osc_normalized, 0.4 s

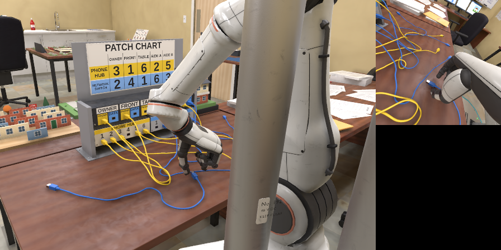R 481 45 47, 19 4 -98, 17 -99 0, 24, tips 21 35 176, 22 100 178, 9 62 105, -14 57 94, -30 55 85. Base. Camera -305 305 508, 90 -26 -36, -27 -96 2

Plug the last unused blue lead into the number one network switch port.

[0.002, -0.005, -0.011, -0.012, 0.011, -0.007, 0.66, 0.001, 0.012, 0.000, -0.002, -0.007, 0.000, 0.000, 0.000, 0.000, 0.000, 0.000, 0.000, 0.000, 0.000, 0.000, 0.000, 0.000, 0.000]
